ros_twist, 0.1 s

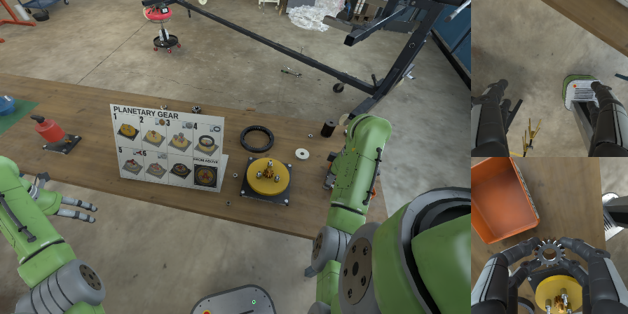R 390 -429 118, 0 -1 -100, -75 66 0, 29, tips 20 -22 146, 18 23 146, -18 20 145, -18 -20 145. L 452 431 128, 0 0 -100, 0 -100 0, 126, tips 18 74 147, 18 -74 147, -18 -74 147, -18 74 147. Base. Head -13 53. Camera 106 -18 752, 59 -14 -80, -23 -97 0

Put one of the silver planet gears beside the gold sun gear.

right_twist: {linear: {x: 0.118, y: 0.197, z: -0.001}, angular: {x: 0.04, y: -0.04, z: -0.37}}
right_gripper: {position: 0.015}
right_thumb: {thumb_x: 0.000, thumb_y: 0.000, thumb_z: 0.000}
right_index: {index_x: 0.000, index_y: 0.000, index_z: 0.000}
right_middle: {middle_x: 0.010, middle_y: 0.000, middle_z: 0.000}
right_ring: {ring_x: 0.010, ring_y: 0.000, ring_z: 0.000}
left_twist: {linear: {x: 0.000, y: 0.000, z: 0.000}, angular: {x: 0.00, y: 0.00, z: 0.00}}
left_gripper: {position: 0.126}
left_thumb: {thumb_x: 0.000, thumb_y: 0.000, thumb_z: 0.000}
left_index: {index_x: 0.000, index_y: 0.000, index_z: 0.000}
left_middle: {middle_x: 0.000, middle_y: 0.000, middle_z: 0.000}
left_ring: {ring_x: 0.000, ring_y: 0.000, ring_z: 0.000}
cmd_vel: {linear: {x: 0.000, y: 0.000}, angular: {z: 0.00}}
head: {pan: 0.00, tilt: 0.00}
